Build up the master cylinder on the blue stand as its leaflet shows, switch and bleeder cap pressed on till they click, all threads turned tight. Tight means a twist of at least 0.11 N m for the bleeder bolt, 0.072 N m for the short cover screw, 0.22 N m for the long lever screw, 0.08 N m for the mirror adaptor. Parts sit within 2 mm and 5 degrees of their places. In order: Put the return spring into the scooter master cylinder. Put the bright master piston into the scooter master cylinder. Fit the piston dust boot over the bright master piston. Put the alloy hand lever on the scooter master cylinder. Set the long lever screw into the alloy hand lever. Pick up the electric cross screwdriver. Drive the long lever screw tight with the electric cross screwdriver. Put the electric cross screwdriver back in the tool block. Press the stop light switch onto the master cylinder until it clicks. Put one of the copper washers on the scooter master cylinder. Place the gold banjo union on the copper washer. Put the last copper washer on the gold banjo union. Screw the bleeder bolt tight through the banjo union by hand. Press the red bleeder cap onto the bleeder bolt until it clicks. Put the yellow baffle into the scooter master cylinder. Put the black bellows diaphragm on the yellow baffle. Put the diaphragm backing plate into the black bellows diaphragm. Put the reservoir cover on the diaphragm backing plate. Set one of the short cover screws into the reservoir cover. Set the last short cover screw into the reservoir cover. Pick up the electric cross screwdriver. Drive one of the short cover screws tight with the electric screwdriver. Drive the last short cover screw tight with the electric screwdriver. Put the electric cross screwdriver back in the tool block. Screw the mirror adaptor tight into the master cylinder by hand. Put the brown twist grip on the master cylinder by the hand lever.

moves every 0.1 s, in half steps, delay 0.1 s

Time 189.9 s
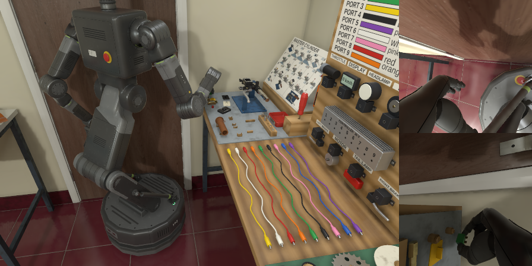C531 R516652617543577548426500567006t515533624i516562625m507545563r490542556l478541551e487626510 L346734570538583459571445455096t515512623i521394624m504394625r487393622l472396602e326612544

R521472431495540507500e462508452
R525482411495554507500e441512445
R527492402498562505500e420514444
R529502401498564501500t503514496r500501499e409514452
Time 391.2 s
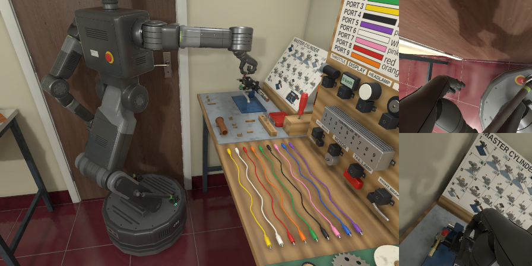C531 R566623604498600509599501514000t518536606i519554607m507544564r490542558l478541552e539555519 L349734570538583459570445454096t515512623i521394624m504394625r487393622l472396602e328612544

R499512503
R501510502
hold
R499502503
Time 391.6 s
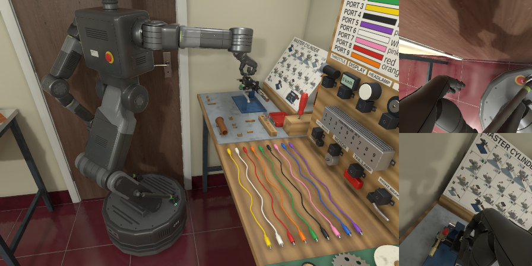C531 R566625604497599511599501514000t518536606i519554607m507544564r490542558l478541552e539556519 L349734570538583459570445454096t515512623i521394624m504394625r487393622l472396602e328612544

hold
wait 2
R501502502
R501506502
R501506502
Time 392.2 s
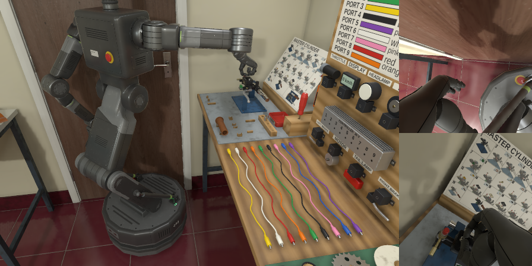C531 R566626604497599511599501514000t518536606i519554607m507544564r490542558l478541552e539556519 L349734570538583459570445454096t515512623i521394624m504394625r487393622l472396602e328612544

R500506504
Rt501504498i500497499
hold
hold
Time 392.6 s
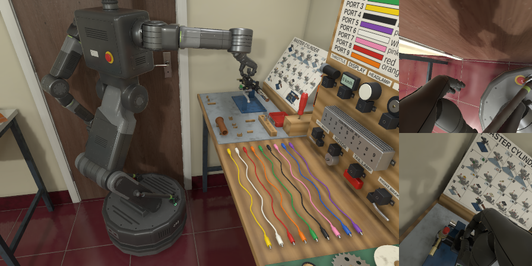C531 R566626604497599511599501514000t517536606i519554608m507544564r490542558l478541552e539557519 L349734570538583459570445454096t515512623i521394624m504394625r487393622l472396602e328612544

Rt500502499i500499499
Rt500500501i500500499
Rt500499500i500501500
Rt500498500i500502500
Rt501497500i500503501
Rt501496500i500503500
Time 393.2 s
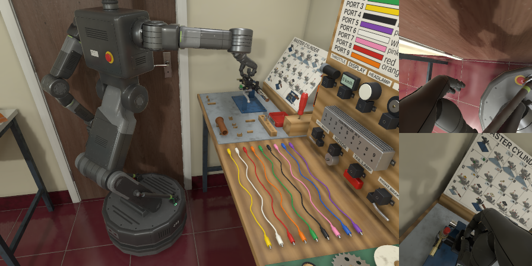C531 R566626604497599511599501514001t517534606i519556608m507544564r490542558l478541552e539557520 L349734570538583459570445455096t515512623i521394624m504394625r487393622l472396602e328612544

Rt500497500i499505500m500500502r500499502l500500501
Rt500499500m500499505l500499504
Ri499503500m500500506r500497504l500499503
Rm499500506l501498503
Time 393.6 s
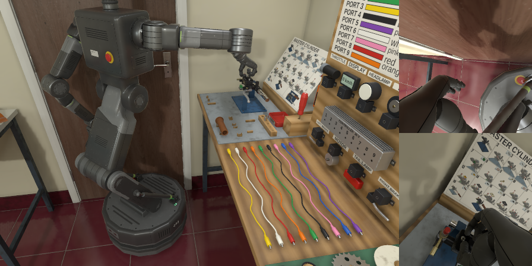C531 R566626604497599511599501514005t518532606i518561608m507544569r490540560l478540555e539557519 L349734570538583459570445454096t515512623i521394624m504394625r487393622l472396602e328612544

R501494502m499500505r500499503l501499503
R501488502m500500502r500500502
R499478503m500500502r500500502
R499468503r500500502l500500502
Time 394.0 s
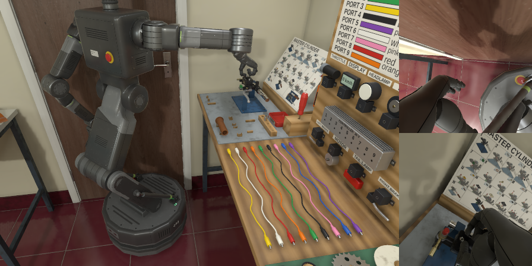C531 R566624604497599511599501514006t518532606i518562608m506544573r490539564l479539558e539556519 L349734570538583459570445455096t515512623i521394624m504394625r487393622l472396602e328612544

R499464503r500501501
R501466502r500501501
R499476503r500501501
hold
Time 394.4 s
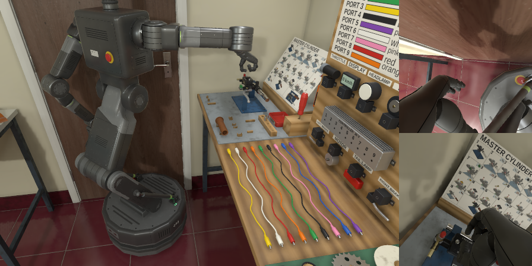C531 R566618604497599511599501514005t518532606i518562608m506543574r490540565l479539559e539554518 L349734570538583459570445454096t515512623i521394624m504394625r487393622l472396602e328612544

R499498503
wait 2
Rt500499502i500501502m500500501
Rt500493508i498510511m500501511r500499505l500500501
Rt501479517i498525517m499510532r499501525l501498514
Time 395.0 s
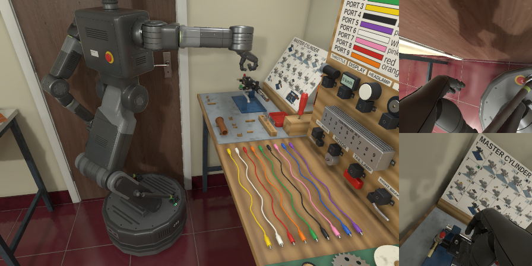C531 R566618604497599511599501514009t518530609i517565612m506543577r490540567l479539560e539554518 L349734570538583459570445454096t515512623i521394624m504394625r487393622l472396602e328612544

Rt501465516i501536513m497538547r497526550l499510538
Rt499468509i503528505m497559537r496560549l494542546
Rt497477500i503515500m499551517r498559528l492564527
Rt497489498i503507499r500541504
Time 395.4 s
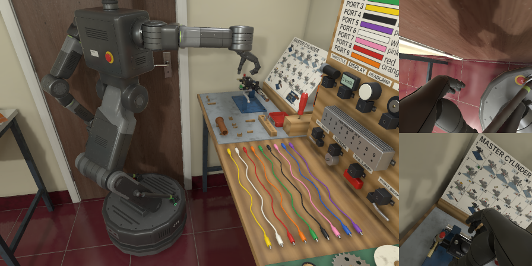C531 R566618604497599511599501514092t517493625i519602625m503597626r487590624l473577610e539554518 L349734570538583459570445454096t515512623i521394624m504394625r487393622l472396602e328612544

Rm501509499r501517498l500522495
Rl500509495
hold
R511496490496500500500t500505501i500494501m500494500r500494500l500497502e500490496
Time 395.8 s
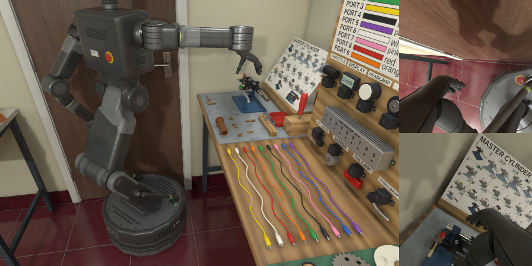C531 R566618604497599511599501514096t515488623i521605625m504606625r488607622l472603603e539554518 L349734570538583459570445454096t515512623i521394624m504394625r487393622l472396602e328612544

R530488467493500499500t500511501i500489501m500488500r500488500l500493504e501484479
R555480439487500497500t500516501i500490500m500488500
R569478419483500497500t500513500i501494499m500488500r500489500l500493503
R577472408479500497500t499505500i501493499m500495500r500490500l500491503
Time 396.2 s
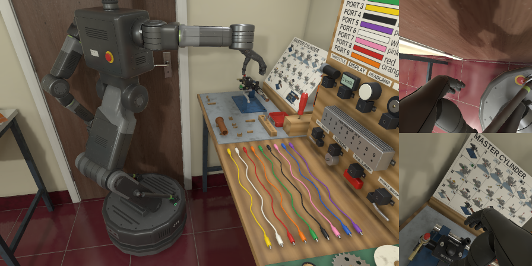C531 R575615594499600503599501514074t516503624i521592626m504592625r488594622l472595607e539551512 L349734570538583459570445455096t515512623i521394624m504394625r487393622l472396602e328612544

R579472407477502498500t499505500i500496500m500495500r500496500l500496501
R580472409476500496500i500496500m500496500r500496500l500496501
R578472410476500496500t500504500i499500500m500499500e496486466
R577472408478500496500t501507500i500497500m500499500e493484472
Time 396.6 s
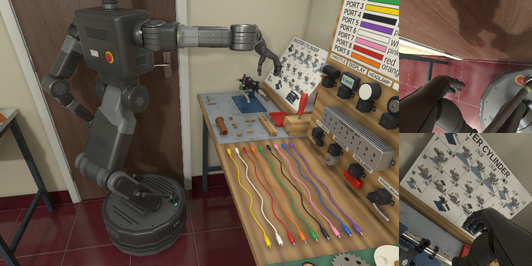C531 R591610574501599488599501514064t515508624i521587626m504587625r488587622l472588609e538549504 L349734570538583459570445455096t515512623i521394624m504394625r487393622l472396602e328612544

R579472407478502496500t501500500i500501500
R579474407476502496500t500504500i500497500m500497500
R579472407476500496500t500497500i500499500m500498500
R579472407476500496500m500499500
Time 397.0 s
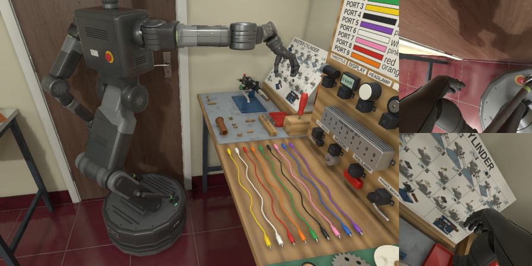C531 R605605558502597474599501513059t515511624i521586626m504585625r488586622l472588609e538548501 L349734570538583459570445454096t515512623i521394624m504394625r487393622l472396602e328612545

R579472407478500496500
R576472411478500496500
R573474414478500496500e501494511
R566478422480500496500e502490517
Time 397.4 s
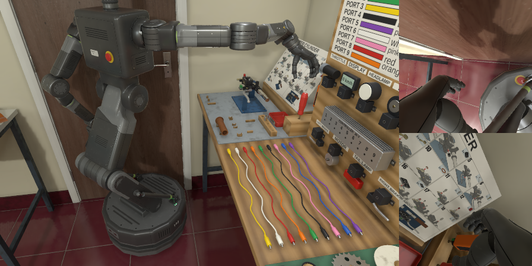C531 R622599536505591459599501513062t515509624i521585626m504585625r488586622l472588609e538547501 L349734570538583459570445454096t515512623i521394624m504394625r487393622l472396602e328612545

R558480433485500496500
R544484449489500496500
R531486464492500497500
R519492479495500498500
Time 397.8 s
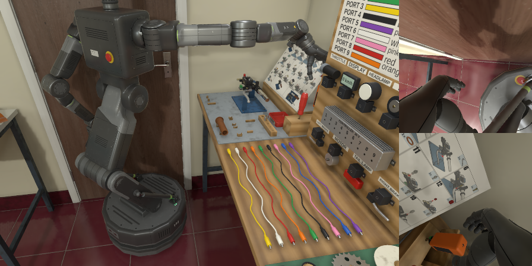C531 R632596524506587451599501513062t515509624i521585626m504585625r488586622l472588609e538546504 L349734570538583459570445454096t515512623i521394624m504394625r487393622l472396602e328612545

R508496494
R503498501
R499498503499500498500
R499498503
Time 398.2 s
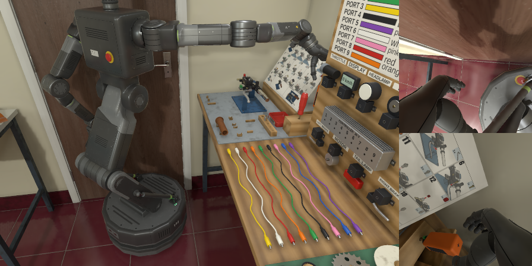C531 R633596523506587450599500513062t515509624i521585626m504585625r488586622l472588609e538547505 L349734570538583459570445455096t515512623i521394624m504394625r487393622l472396602e328612545

hold
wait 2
R500498504
R498496505
hold
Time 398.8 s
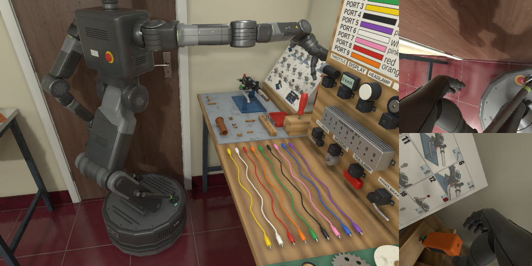C531 R633596523507586450599500513062t515509624i521585626m504585625r488586622l472588609e538547504 L349734570538583459570445454096t515512623i521394624m504394625r487393622l472396602e328612545

hold
hold
R503520496
R504542489
R504558485
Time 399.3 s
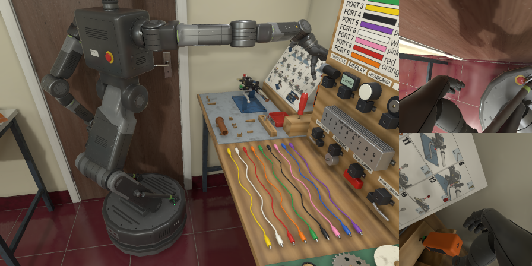C531 R633598523507586450599500513062t515509624i521585626m504585625r488586622l472588609e538548504 L349734570538583459570445454096t515512623i521394624m504394625r487393622l472396602e328612545

R503558483
R503550487
R501542493
R499532498
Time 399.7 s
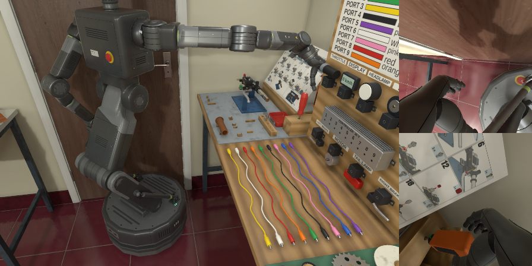C531 R634609519506586450599500513062t515509624i521585626m504585625r488586622l472588609e538552504 L349734570538583459570445454096t515512623i521394624m504394625r487393622l472396602e328612544

R499524498
R500512500
hold
hold
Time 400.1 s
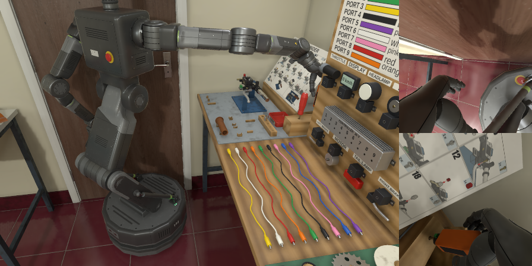C531 R634613519507587450599500513062t515509624i521585626m504585625r488586622l472588609e538554505 L349734570538583459570445455096t515512623i521394624m504394625r487393622l472396602e328612545

hold
hold
hold
R498498501
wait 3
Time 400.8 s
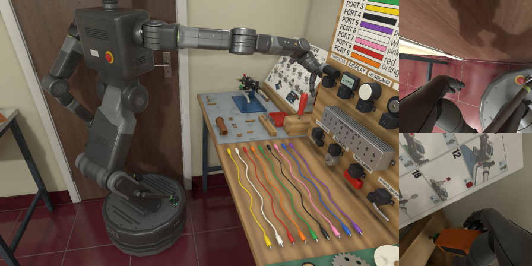C531 R634613518507586450599500513062t515509624i521585626m504585625r488586622l472588609e538554504 L349734570538583459570445454096t515512623i521394624m504394625r487393622l472396602e328612545

Rt500503500i500498500m500497500r500498500l500497500
Rt500508500i500492500m500492500r500492500l500492500
Rt500512500i500489500m500488500r500488500l500488500
Rt500511500i500488500m500488500r500488500l500489500
Rt500510500i500487500m500488500r500487499l500489500
Rt500499500i500498500m500499500r500494499l500495500
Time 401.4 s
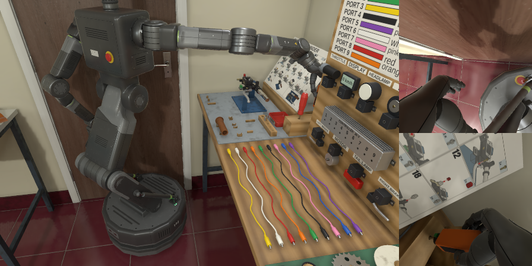C531 R634613518507586450599500513039t515519625i521573626m504573626r488573622l472574609e538554504 L349734570538583459570445454096t515512623i521394624m504394625r487393622l472396602e328612545

Rt501514497i500495498m500499499r500498499
Rt502530491i500490496m500497497r500498499
Rt503539486i500483495m500492497r500496499
Rt502536488i499481495m500491497
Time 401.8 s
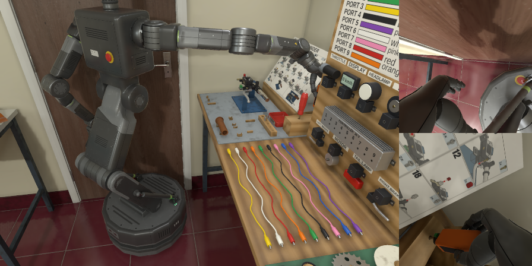C531 R634613518506586450599500513037t516521624i521573625m504573625r487572622l472570609e538554504 L349734570538583459570445454096t515512623i521394624m504394625r487393622l472396602e328612545

Rt502536487i499478494m500487497l501498500
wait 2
Rl500498500
R501482502
R499454503
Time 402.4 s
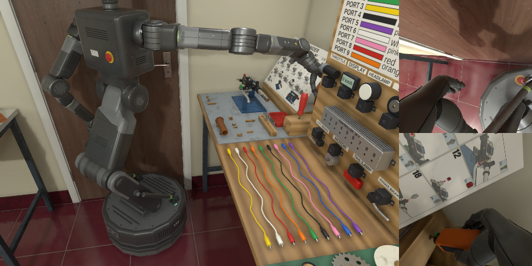C531 R634613518506587450599500513036t516521624i520572625m503572625r487572622l472569610e538553504 L349734570538583459570445454096t515512623i521394624m504394625r487393622l472396602e328612545

R500426504
R500410504
R495416507e499468494
R489432514e497474490
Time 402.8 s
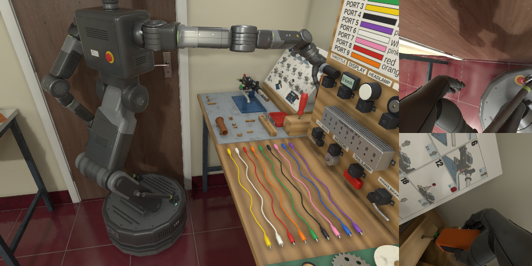C531 R634600518506587450599500513036t516521624i520572625m503572625r487571622l472568610e538548502 L349734570538583459570445454096t515512623i521394624m504394625r487393622l472396602e328612545

R476452532500494500500t500536487r501495499e495480480
R457466553501488502500e491486469
R441474570503484501500
R433476576503482501500
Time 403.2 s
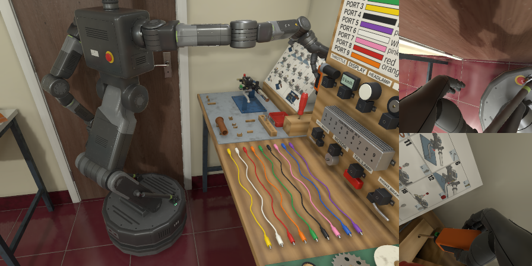C531 R628592525509587451598500518036t517521624i520572625m503572625r488571622l472568610e537545496 L349734570538583459570446454096t515512623i521394624m504394625r487393622l472396602e328612544

R432474579503480501500
R432476579501478502500
R431476581501478502500
R432476579501480502500
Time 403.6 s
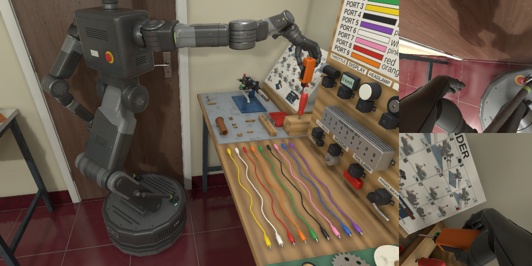C531 R615587540515588454595500531036t517521624i520572625m503572625r488571622l472568610e535544492 L349734570538583459570445455096t515512623i521394624m504394625r487393622l472396602e328612544

R432476579501480502500t499537486m501489496e499486503
R432476579500478500500
R433476580498478501500
R433476580498478501500
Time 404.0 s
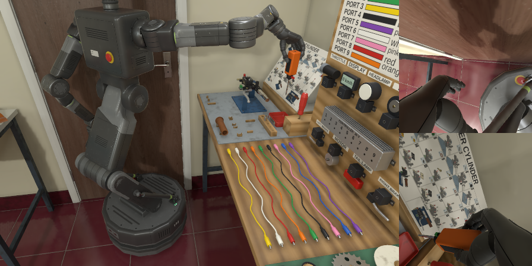C531 R602583554522588457589500545036t516521624i520572625m504572625r488571622l472568610e536542494 L349734570538583459570445454096t515512623i521394624m504394625r487393622l472396602e328612544

R433478580498478501500
R432480579500478500500
R432480579498478501500t498536486
R432480579498480501500e505482538
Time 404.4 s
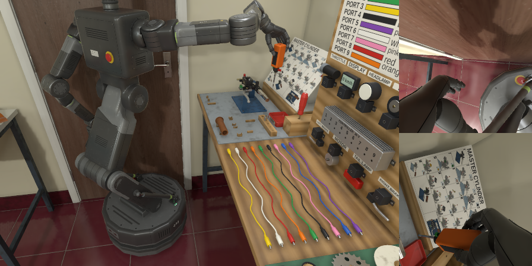C531 R589579569528587460582500558036t516521624i520572625m504572625r488571622l472568610e537541499 L349734570538583459570445455096t515512623i521394624m504394625r487393622l472396602e328612544

R430482580497480499500e505482542
R430484580497480499500e504482545
R435488575497480499500e504484547
R439492571497482499500e502484548
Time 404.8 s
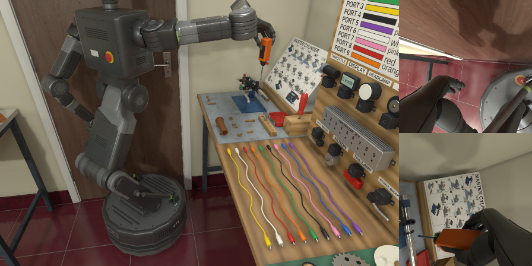C531 R575577584534587463573501568036t515521624i520572625m504572625r488571622l472568610e538537508 L349734570538583459570445455096t515512623i521394624m504394625r487393622l472396602e328612544

R449496559497486499500
R462500546498490501500
R479500529
R489500514500498500500
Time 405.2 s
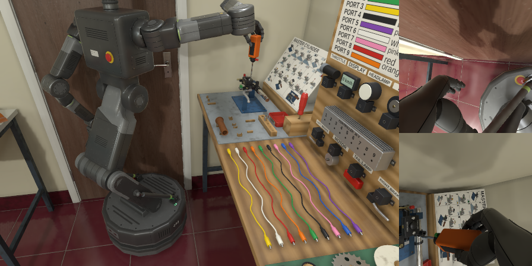C531 R567576593537586465567501574036t515521624i520572625m504572625r488571622l472568610e538536514 L349734570538583459570445455096t515512623i521394624m504394625r487393622l472396602e328612544

hold
hold
hold
R502496504
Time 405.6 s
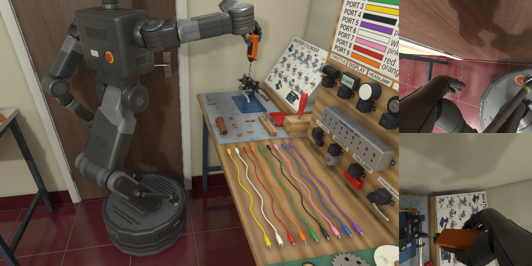C531 R566577595537586465566501575036t515521624i520572625m504572625r488571622l472568610e538536515 L349734570538583459570445455096t515512623i521394624m504394625r487393622l472396602e328612544

R503496505497500499500
R503496505
hold
hold
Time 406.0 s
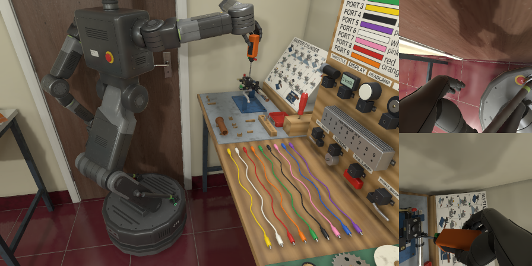C531 R566576595538586464566502575036t515521624i520572625m504572625r488571622l472568610e538536516 L349734570538583459570445455096t515512623i521394624m504394625r487393622l472396602e328612544

hold
R497504504
R497510504499500498500
R497514504
R500510504
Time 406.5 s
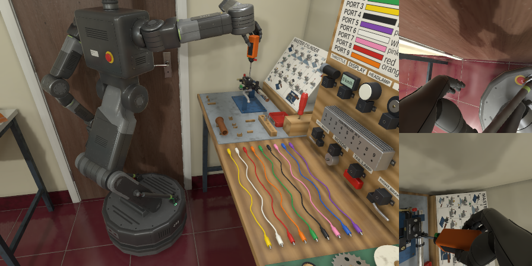C531 R566578595538585464566502575036t515521624i520572625m504572625r488571622l472568610e538537516 L349734570538583459570445454096t515512623i521394624m504394625r487393622l472396602e328612544

R500508504
R499506503
R497508504
R499508503
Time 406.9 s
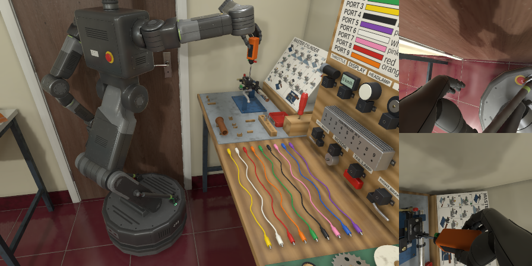C531 R566580595538585464566501575036t515521624i520571625m504572625r488571622l472569610e538537516 L349734570538583459570445454096t515512623i521394624m504394625r487393622l472396602e328612544

R499512503
R501514502
R501514502t501537487i500481495l501498499
hold
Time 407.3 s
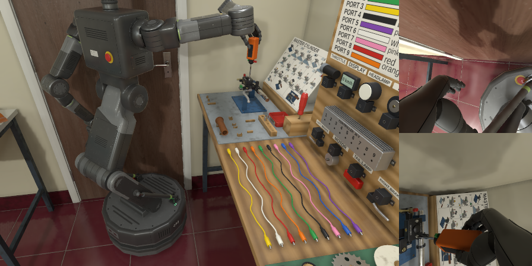C531 R566580595539585465566500575036t513520624i520571625m504571625r488572622l472569610e538537516 L348734570538583459570445455096t515512623i521394624m504394625r487393622l472396602e328612544

hold
R502514499499500503500
hold
Rt503537487
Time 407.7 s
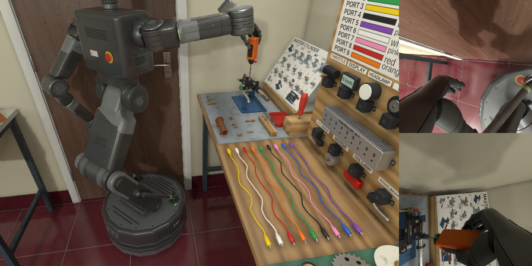C531 R566580596539585465566500575036t513520624i520571625m504571625r487572622l472569609e538538516 L349734570538583459570445455096t515512623i521394624m504394625r487393622l472396602e328612544

R500514500
hold
hold
R502514499
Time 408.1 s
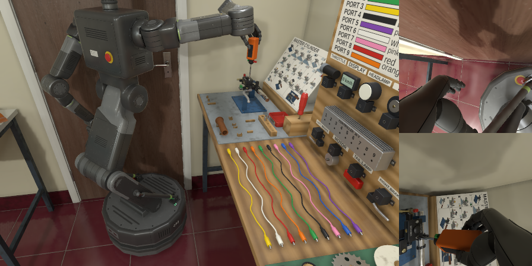C531 R566580596539585465566500575036t513520624i520571625m504571625r487572622l472569609e538538516 L349734570538583459570445455096t515512623i521394624m504394625r487393622l472396602e328612544

hold
Rt504537487l500498500
hold
hold
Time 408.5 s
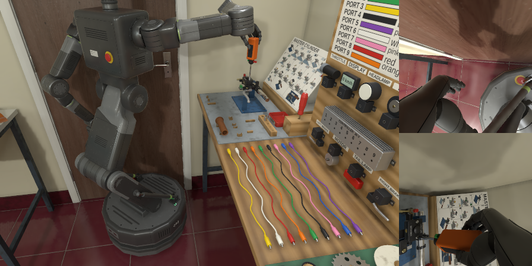C531 R566580596539585465566500575036t513520624i520571625m504571625r488572622l471569609e538538516 L349734570538583459570445455096t515512623i521394624m504394625r487393622l472396602e328612544

hold
R502514499
Rt505538487l501498500
hold
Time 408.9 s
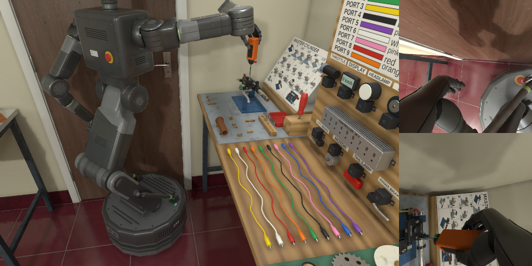C531 R566580596539585465566500575036t513520624i520571625m504571625r488572622l471569609e538538516 L349734570538583459570445455096t515512623i521394624m504394625r487393622l472396602e328612544

hold
hold
hold
hold
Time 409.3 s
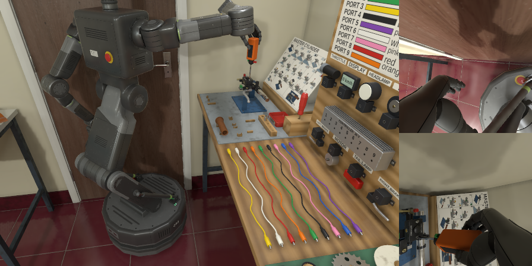C531 R566580596539585465566500575036t514520624i520571625m504571625r488572622l471568609e538538516 L348734570538583459570445455096t515512623i521394624m504394625r487393622l472396602e328612544

hold
R500514500
hold
hold
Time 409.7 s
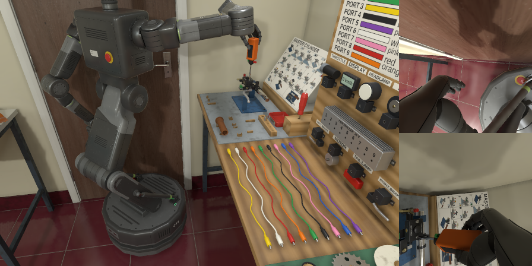C531 R566581596539585465566500575036t514520624i520571625m504571625r488572622l471568609e538538516 L349734570538583459570445455096t515512623i521394624m504394625r487393622l472396602e328612544

hold
hold
hold
hold
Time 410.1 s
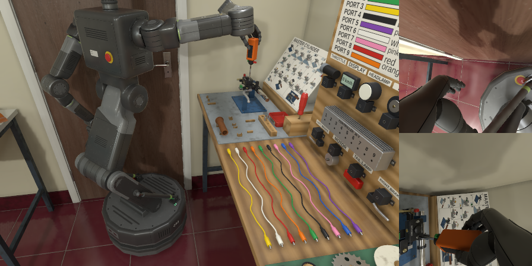C531 R566581596539585465566500575036t514520624i521571625m504571625r488572622l472568609e538538516 L349734570538583459570445455096t515512623i521394624m504394625r487393622l472396602e328612544

Rt506538487r500495499
hold
hold
hold
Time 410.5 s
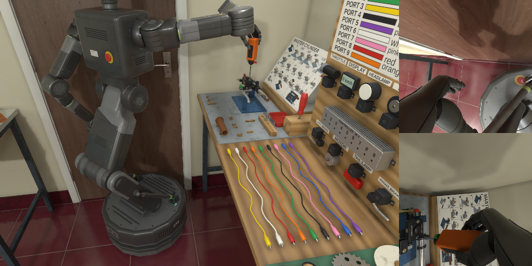C531 R566581596539585465566500576036t512519624i521570625m504571625r487572622l472569609e538538516 L349734570538583459570445455096t515512623i521394624m504394625r487393622l472396602e328612544

R501512497t509539487i500484496r500495499
Rt511540486i500486496m500491497
Rt514541486i499488497m500491498r500495499
hold
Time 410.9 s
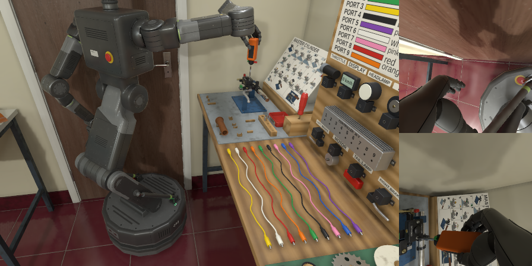C531 R566581596540585466565500576036t509518624i522567624m505571624r487573622l471569609e538538515 L349734570538583459570445455096t515512623i521394624m504394625r487393622l472396602e328612544

hold
R501504497496496502500t516541486i499487497l500498500
R501498497496488502500
R498496496499484503500t516542485r500495499l500499500
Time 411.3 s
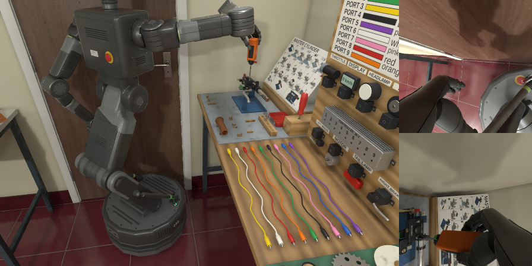C531 R566581596542585468560501580036t512519625i521569625m505571624r487573621l471568609e538538513 L349734570538583459570445455096t515512623i521394624m504394625r487393622l472396602e328612544

R498496496501482502500
R499494498500482500500i499484495
R498494501499484498500
Rt509538485i499481494m500488496r500495499l501500500
